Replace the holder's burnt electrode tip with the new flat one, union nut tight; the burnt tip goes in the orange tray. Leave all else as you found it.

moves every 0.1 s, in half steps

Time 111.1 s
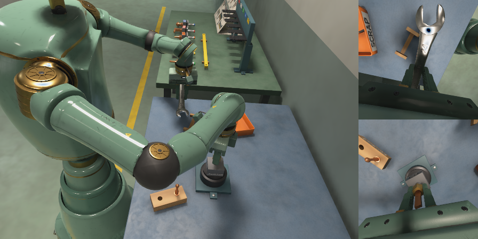C541 R538661384500600499542501591023e493598328 L510658467500600500400500500023e473622525

R500500498504624501500
R500500498504624501500
R500500498502624502500
R500500498502624500500
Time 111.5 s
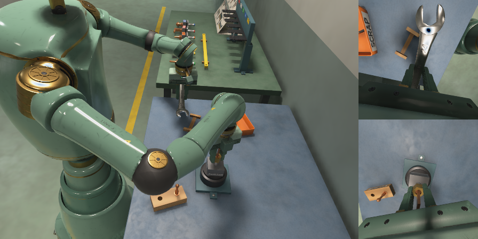C541 R538661384500600499597500524023e492603328 L510658467500600500400500500023e473622525

R500500498502624500500
R499500496502626502500
R499500496502626502500
R499500496502624502500
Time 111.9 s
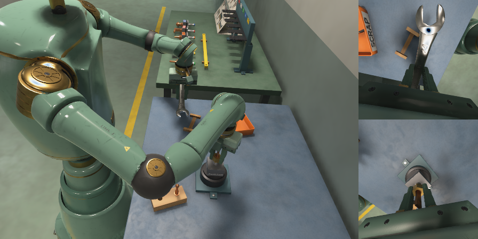C541 R538661384500600499579500438023e491609329 L510658467500600500400500500023e473622525

R499500496502624502500
R499500496502596500500
R499500496502550500500
hold
